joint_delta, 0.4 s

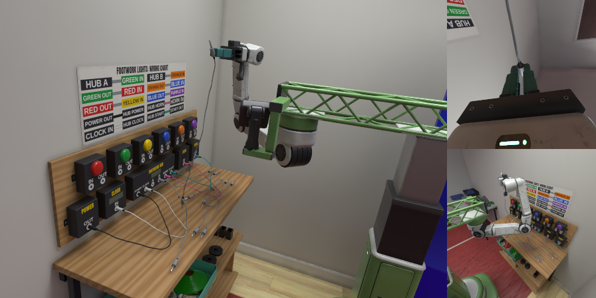R joints 44 88 -15 106 -70 71 -172, 647 73 726, 35 94 0, -94 35 0, 13. Torso joints 414. Base. Camera 210 1095 753, 32 -89 -33, -92 -37 9

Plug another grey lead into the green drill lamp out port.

R485479578484505587496487 T501 B500500500
